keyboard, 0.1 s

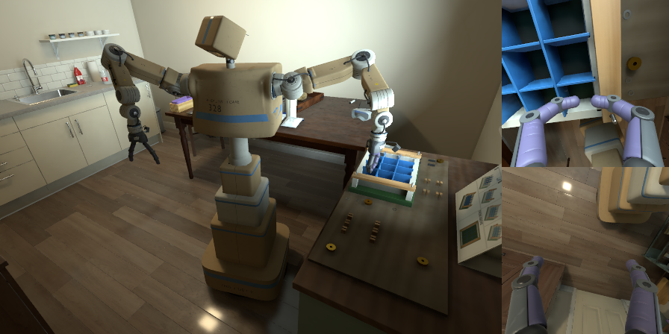R -536 565 1113, 0 100 0, 96 0 -29, 126, tips 0 -74 146, 0 74 147. L 480 606 987, 0 100 0, -63 0 -78, 15, tips 0 16 130, 0 -16 131. Base. Camera 713, -3 49 87, 100 6 0

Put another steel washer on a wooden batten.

L> a13 r1 s15 e7
